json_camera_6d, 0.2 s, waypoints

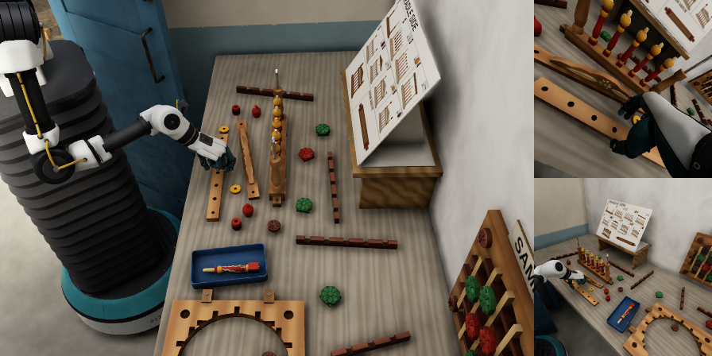R -149 -35 1389, 6 68 73, 100 -1 -7, 47, tips 15 16 125, 24 77 126, 6 77 126, -9 41 66, -21 39 59. Base. Camera 1024, -6 -68 -73
{"arm": {"position": [-0.149, -0.035, 1.389], "rotation": [0.043, -0.733, 0.679, 0.997, -0.010, -0.074], "gripper": 0.047, "thumb": [0.015, 0.016, 0.125], "index": [0.024, 0.077, 0.126], "middle": [0.006, 0.077, 0.126], "ring": [-0.009, 0.041, 0.066], "little": [-0.021, 0.039, 0.059]}, "base": [0.000, 0.000, 0.000]}

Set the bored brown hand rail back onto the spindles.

{"arm": {"position": [-0.148, -0.035, 1.389], "rotation": [0.043, -0.733, 0.679, 0.997, -0.010, -0.074], "gripper": 0.046, "thumb": [0.015, 0.016, 0.125], "index": [0.024, 0.077, 0.126], "middle": [0.006, 0.077, 0.126], "ring": [-0.010, 0.041, 0.066], "little": [-0.021, 0.039, 0.059]}, "base": [0.000, 0.000, 0.000]}
